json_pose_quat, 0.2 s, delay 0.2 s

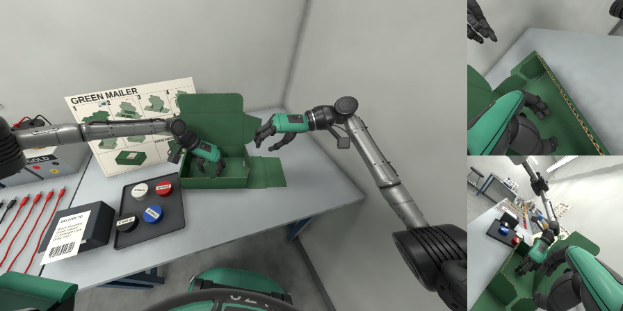R 493 -34 159, 1 48 -88, -11 87 47, 34, tips 16 22 124, 24 71 125, 7 71 126, -10 40 66, -21 39 60. L 467 158 21, -2 11 -99, -15 98 11, 38, tips 16 -21 125, 24 -73 126, 6 -74 126, -10 -40 66, -21 -39 59. Base. Head 8 42. Camera 127 11 510, 66 10 -75, 14 -99 -2
{"right": {"position": [0.493, -0.034, 0.159], "rotation": [0.020, -0.053, 0.968, 0.244], "gripper": 0.034, "thumb": [0.016, 0.022, 0.124], "index": [0.024, 0.071, 0.125], "middle": [0.007, 0.071, 0.126], "ring": [-0.010, 0.040, 0.066], "little": [-0.021, 0.039, 0.060]}, "left": {"position": [0.467, 0.158, 0.021], "rotation": [0.004, 0.073, -0.996, -0.054], "gripper": 0.038, "thumb": [0.016, -0.021, 0.125], "index": [0.024, -0.073, 0.126], "middle": [0.006, -0.074, 0.126], "ring": [-0.010, -0.040, 0.066], "little": [-0.021, -0.039, 0.059]}, "base": [0.000, 0.000, 0.000], "head": [0.140, 0.734]}

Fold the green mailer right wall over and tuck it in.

{"right": {"position": [0.495, -0.092, 0.143], "rotation": [0.013, -0.076, 0.973, 0.220], "thumb": [0.015, 0.022, 0.124], "index": [0.023, 0.071, 0.126], "middle": [0.006, 0.071, 0.126], "little": [-0.022, 0.039, 0.059]}, "left": {"position": [0.466, 0.159, 0.012], "rotation": [0.006, 0.073, -0.995, -0.063], "gripper": 0.044, "thumb": [0.015, -0.021, 0.125], "index": [0.025, -0.086, 0.127], "middle": [0.006, -0.073, 0.126], "little": [-0.021, -0.038, 0.059]}}
